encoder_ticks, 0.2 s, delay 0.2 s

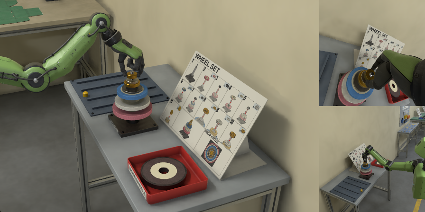R joints 60 32 68 -97 26, 640 -488 211, 1 -1 -100, 66 -75 1, 20, tips 15 22 124, 15 69 125, 6 45 63, -10 43 56. Torso joints 628. Base. Camera -304 -1609 930, 60 62 -50, 73 -69 2
2726,2409,2823,946,2342,20,15,22,124,15,69,125,6,45,63,-10,43,56,628,0,0,2048

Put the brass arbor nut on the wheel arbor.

2721,2409,2825,947,2344,19,15,21,124,15,70,125,6,44,63,-10,42,56,628,0,0,2048
